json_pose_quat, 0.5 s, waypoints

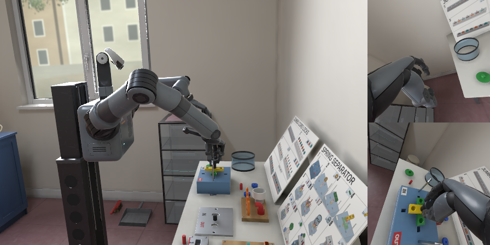R 518 -41 118, 0 0 -100, 55 83 0, 20, tips 17 28 124, 25 64 125, 6 64 125, -14 43 56. L 462 332 214, 1 1 -100, -96 -28 -1, 23, tips 18 -19 108, 26 -73 109, 6 -44 75, -13 -40 66. Base. Camera 479 -1294 573, -7 97 -22, 100 6 -5
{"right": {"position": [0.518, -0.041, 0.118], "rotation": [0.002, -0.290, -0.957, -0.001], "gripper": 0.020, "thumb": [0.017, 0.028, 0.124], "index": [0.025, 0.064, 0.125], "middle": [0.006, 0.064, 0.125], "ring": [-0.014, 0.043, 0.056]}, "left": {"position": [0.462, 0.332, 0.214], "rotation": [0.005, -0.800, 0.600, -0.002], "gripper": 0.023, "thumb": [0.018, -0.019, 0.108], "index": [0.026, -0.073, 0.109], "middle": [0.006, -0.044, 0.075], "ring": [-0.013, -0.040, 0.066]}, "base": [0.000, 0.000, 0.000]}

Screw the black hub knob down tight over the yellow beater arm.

{"right": {"position": [0.517, -0.040, 0.118], "rotation": [-0.001, -0.265, -0.964, 0.001], "gripper": 0.023, "thumb": [0.017, 0.027, 0.124], "index": [0.025, 0.067, 0.125], "middle": [0.006, 0.066, 0.125], "ring": [-0.013, 0.042, 0.057]}, "left": {"position": [0.461, 0.332, 0.214], "thumb": [0.017, -0.019, 0.108], "index": [0.027, -0.074, 0.109], "middle": [0.006, -0.044, 0.074]}}
